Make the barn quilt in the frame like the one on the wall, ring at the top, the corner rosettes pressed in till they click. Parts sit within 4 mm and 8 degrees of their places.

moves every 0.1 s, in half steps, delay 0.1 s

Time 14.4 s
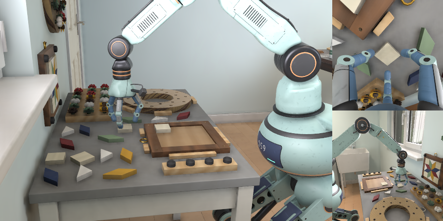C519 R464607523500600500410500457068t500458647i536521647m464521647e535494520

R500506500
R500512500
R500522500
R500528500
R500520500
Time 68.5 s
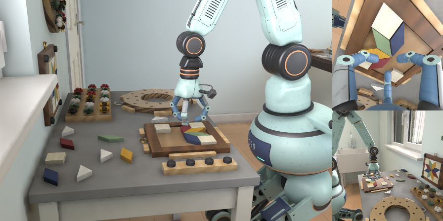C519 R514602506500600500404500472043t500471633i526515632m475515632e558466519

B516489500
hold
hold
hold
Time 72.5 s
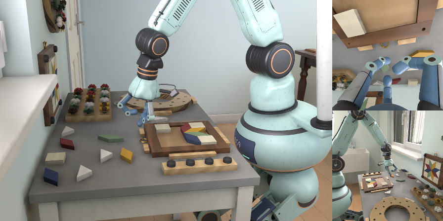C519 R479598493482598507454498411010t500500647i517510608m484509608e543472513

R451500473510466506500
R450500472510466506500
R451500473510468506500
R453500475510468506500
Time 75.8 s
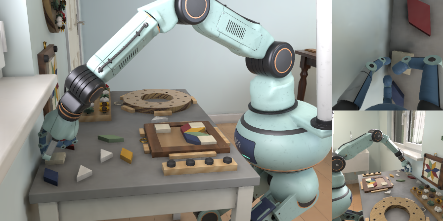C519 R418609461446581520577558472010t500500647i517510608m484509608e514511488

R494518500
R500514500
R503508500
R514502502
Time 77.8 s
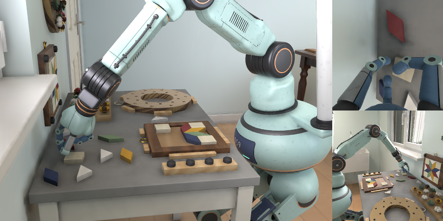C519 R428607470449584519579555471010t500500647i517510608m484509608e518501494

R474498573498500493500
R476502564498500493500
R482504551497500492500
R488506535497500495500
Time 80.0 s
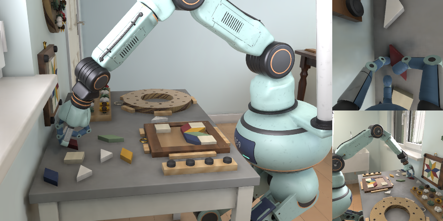C519 R424612487455588516583548470010t500500647i517510608m484509608e514501502

R513498506
hold
hold
hold
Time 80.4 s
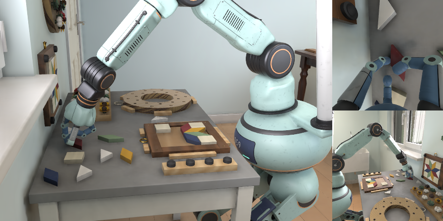C519 R426612488455588516583548470010t500500647i517510608m484509608e515500503

R500492500
R500482494502500501500
R500480476502500504500
R500482455502500504500
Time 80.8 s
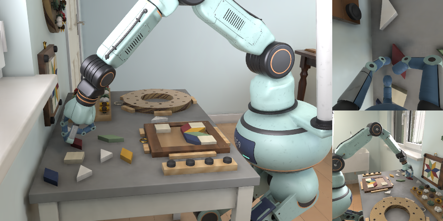C519 R426609486454587517582549470010t500500647i517510608m484509608e516498502

R498486432502500504500
R498492411502500504500
R499498401502500504500
R499500401502500507500
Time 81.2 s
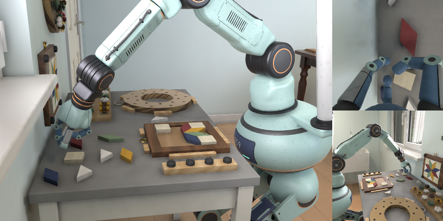C519 R426607468452586518580552471010t500500647i517510608m484509608e517503493

R499500398
R500500399502500504500
R499502406502500507500
R499504419
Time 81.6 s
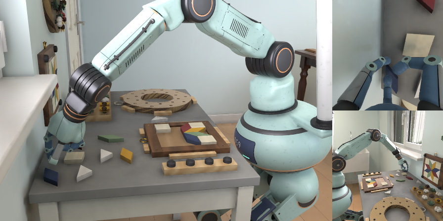C519 R426607447448583520578555471010t500500647i517510608m484509608e518512482

R499504438500500506500
R499506456500500506500
R498504477502498504500
R501502493
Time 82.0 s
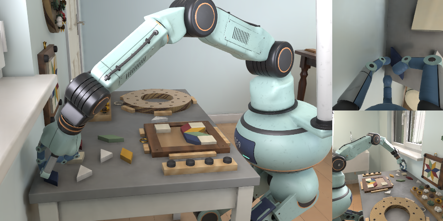C519 R426608436445581520576558472010t500500647i517510608m484509608e518519476

hold
hold
R489504498
R480510496
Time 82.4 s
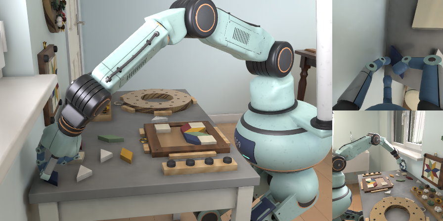C519 R425608436445581520576559473010t500500647i517510608m484509608e518520476

R486518495
R494518498
R500514500
R502506501
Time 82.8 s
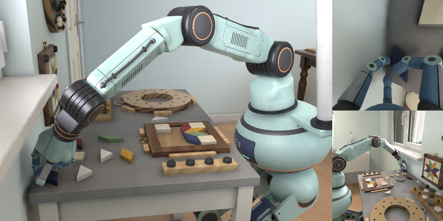C519 R423612436445581520576558472010t500500647i517510608m484509608e517524475

R513502503
R527500505
R533500508
R533500511
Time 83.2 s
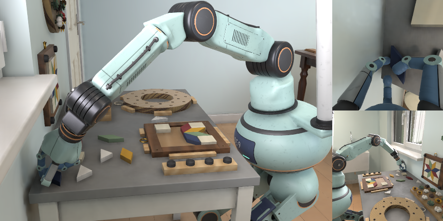C519 R428612437445581520576559473010t500500647i517510608m484509608e518519476

R532500509
R530500508
R519500503
hold
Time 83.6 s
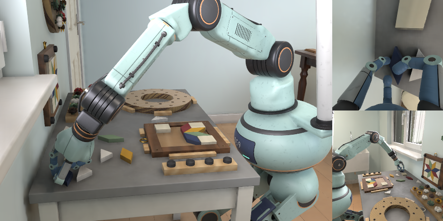C519 R434612438445581520576559473010t500500647i517510608m484509608e520514476

hold
hold
R502492501
R499482504498502499500
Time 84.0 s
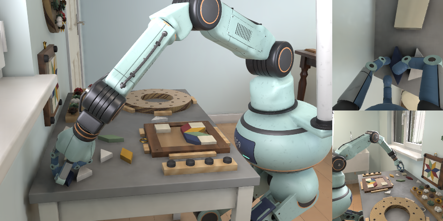C519 R434611438445581520576558473010t500500647i517510608m484509608e521513477

R494478522491506498500
R489480546486510495500
R484486573483512495500
R476490591483514495500
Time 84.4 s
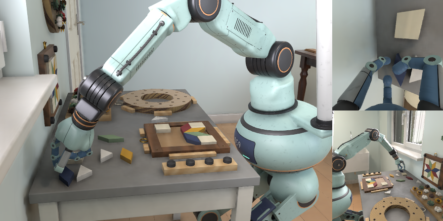C519 R432607448448584516576554462010t500500647i517510608m484509608e520506484

R475494598483514493500
R477496599483512493500
R477498602484512494500
R477500599484514494500
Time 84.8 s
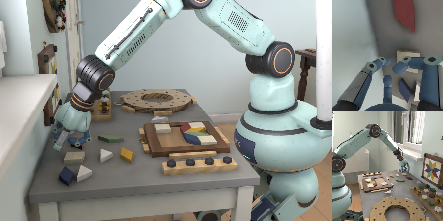C519 R427607470454588509574544449010t500500647i517510608m484509608e517500497

R475500598484514494500
R476500601484514494500
R476500601484514491500
R476500601484514491500
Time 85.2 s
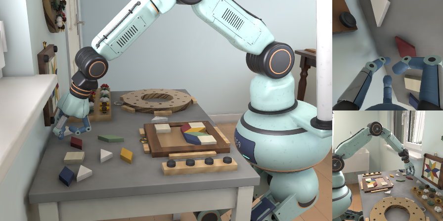C519 R421607491459591503569533436010t500500647i517510608m484509608e514498509

R478500592485514492500
R480502581485514492500
R483504565485514492500
R488504548485514492500
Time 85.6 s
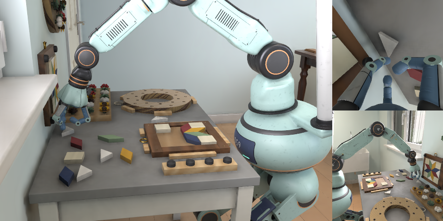C519 R417607509464593496564522426010t500500647i517510608m484509608e511500519

R496504523491508495500
hold
hold
hold
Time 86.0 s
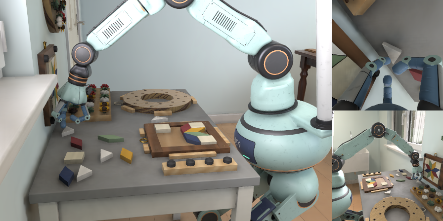C519 R416608512466594494561517423010t500500647i517510608m484509608e510501521

hold
R487506499
R477512499
R482518500
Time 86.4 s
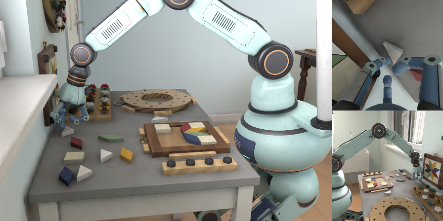C519 R414609512466594494561517423010t500500647i517510608m484509608e508503521

R494518500
R500514500
R503508500
R514504505
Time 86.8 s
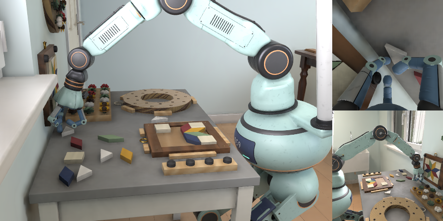C519 R413612512466594494561517423010t500500647i517510608m484509608e507505521

R526500510
R532498512
R530498511
R529502512
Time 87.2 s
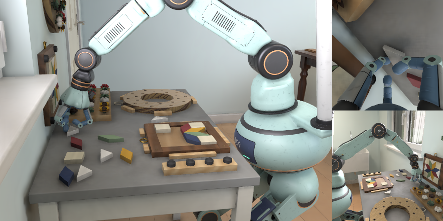C519 R419612514466594494561517423010t500500647i517510608m484509608e510501522

R528500511
R517500507
R506500502
hold
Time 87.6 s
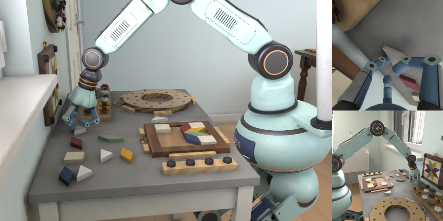C519 R423612516466594494561517423010t500500647i517510608m484509608e512498522

R500500500
R500498500
R500490500
R500482500500500497500
R498474499501502487500
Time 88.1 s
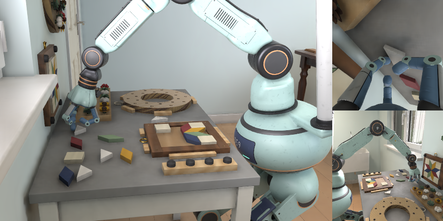C519 R423610516467594494561517423010t500500647i517510608m484509608e512497522

R497466500503502476500
R496460499505502470500
R496456499505502470500
R497462500505502470500
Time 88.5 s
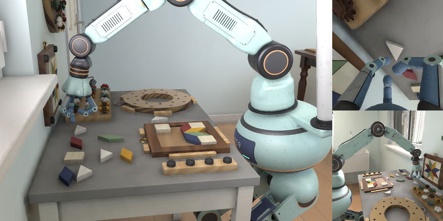C519 R423601516486599497562507422010t500500647i517510608m484509608e510501522

R497474500505502473500
R498486499503502481500
hold
hold
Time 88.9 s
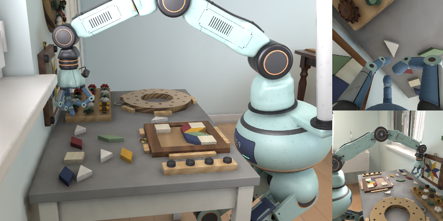C519 R423598516500600500562500421010t500500647i517510608m484509608e506508521

hold
Ri500500501m500500501
Rt500488504i503501511m497502511
Rt500467508i517510531m483510531
Rt500437505i540523538m460523538
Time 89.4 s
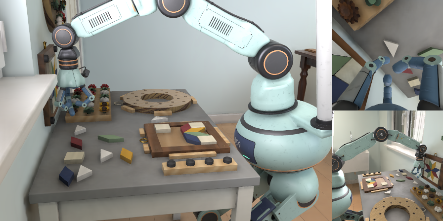C519 R423598516500600500562500421015t500494649i518510614m482510614e506508521

Rt500432497i549528527m451528527
Ri537521511m463521511
hold
Rt500491496i508505498m491505498
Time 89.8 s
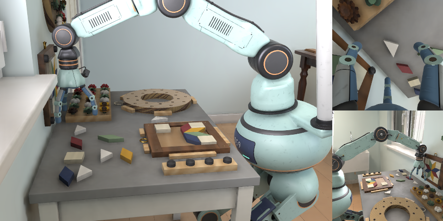C519 R423598516500600500562500421135t500424649i565538648m435537648e506508521

Rt500496498
Rt500503499i496498499m504498499
R502500494500506500500t500515500i490494500m510495500
R506500487500514500500t500514500i490494500m510494500
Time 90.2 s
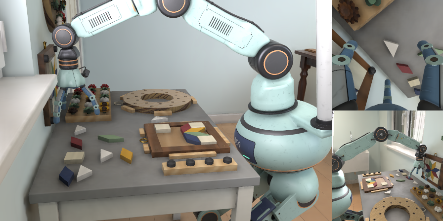C519 R423598515500600500561500420134t500424647i565538647m435537647e506507521

R517500480500518500500t500510500i490494500m510495500
R528500477500516500500t500505500i490494500m509495500
R535498472500516500500t500504500i490494500m510495500
R535500467500516500500t500504500i490494500m510494500
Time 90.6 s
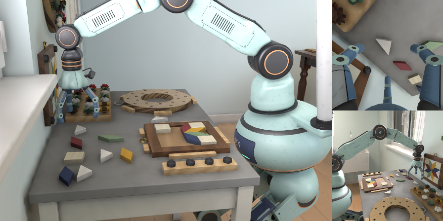C519 R429598510500600500550500413108t500436647i552530647m447531647e509502519

R528500458501516498500t500506500i490494500m510494500
R524500452501518498500t500507500i490494500m510494500
R518500449500518500500t500508500i490494500m510494500
R511500451500516500500t500509500i496498500m508495500
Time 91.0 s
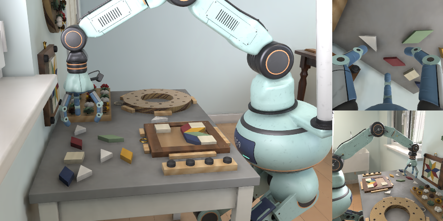C519 R434598501500600500539500408089t500442647i543524647m457525647e512499516

R507500450498516499500t500509500i496498500m504498500
R507500450498516499500t500509500i497498500m503498500
R507500450500516500500t500509500
R508502448500516500500t500502499i494497499m506496499
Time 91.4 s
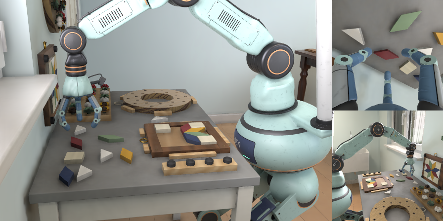C519 R436598489500600500526500403072t500454647i537521647m463521647e513500510

R509502450500516500500t500504500i499500500m501500500
R511504448500516500500
R509506450500516500500t500503500m498501500
R508506451500516500500
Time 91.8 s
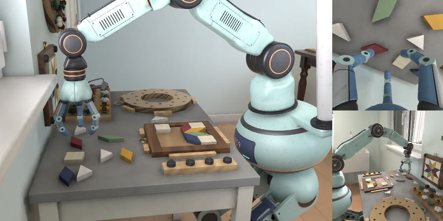C519 R438599478500600500514500401067t500458647i536521647m464521647e513502504

R507510450500518500500
R505514454500518500500
R503516460500516500500
R499518467499516502500
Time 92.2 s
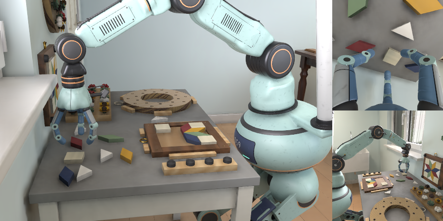C519 R439601468500600501501501400067t500458647i536521647m464521647e513505500

R494522473499516502500
R493522481500516500500
R495520490500516500500
R498516496500516500500
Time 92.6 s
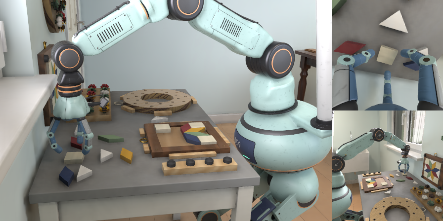C519 R438606464500600500489500401067t500458647i536521647m464521647e511510497

hold
hold
hold
R500506500500502500500
R500514500
